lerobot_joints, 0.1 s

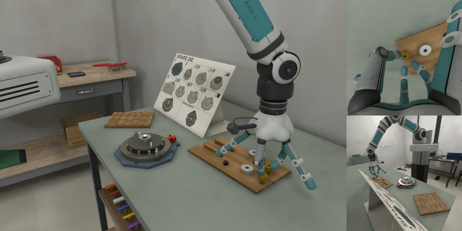R joints 45 58 84 0 37 -40, 483 -422 63, 0 0 -100, 100 -9 0, 33, tips 0 -24 146, 113 -36 129, 15 20 147, -15 20 147, -113 -37 129. Torso joints 856. Base. Camera -108 -552 433, 76 53 -37, 56 -83 -3
{"j1.pos": 44.9, "j2.pos": 58.5, "j3.pos": 84.5, "j4.pos": -0.1, "j5.pos": 37.0, "j6.pos": -39.8, "grip.pos": 21, "thumb_x.pos": 0.0, "thumb_y.pos": -24.1, "thumb_z.pos": 146.4, "index_x.pos": 112.8, "index_y.pos": -36.4, "index_z.pos": 129.3, "middle_x.pos": 14.7, "middle_y.pos": 19.5, "middle_z.pos": 146.7, "ring_x.pos": -14.7, "ring_y.pos": 19.9, "ring_z.pos": 146.7, "little_x.pos": -113.0, "little_y.pos": -36.9, "little_z.pos": 129.0, "t1.pos": 856.5, "forward.pos": 0.0, "left.pos": 0.0, "turn_left.pos": 0.0}

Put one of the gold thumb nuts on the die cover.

{"j1.pos": 44.8, "j2.pos": 58.2, "j3.pos": 84.9, "j4.pos": -0.1, "j5.pos": 36.9, "j6.pos": -39.7, "grip.pos": 21, "thumb_x.pos": 0.0, "thumb_y.pos": -24.1, "thumb_z.pos": 146.4, "index_x.pos": 113.3, "index_y.pos": -36.4, "index_z.pos": 129.2, "middle_x.pos": 14.7, "middle_y.pos": 19.4, "middle_z.pos": 146.8, "ring_x.pos": -14.6, "ring_y.pos": 20.2, "ring_z.pos": 146.8, "little_x.pos": -112.4, "little_y.pos": -36.5, "little_z.pos": 129.1, "t1.pos": 856.5, "forward.pos": 0.0, "left.pos": 0.1, "turn_left.pos": 0.0}
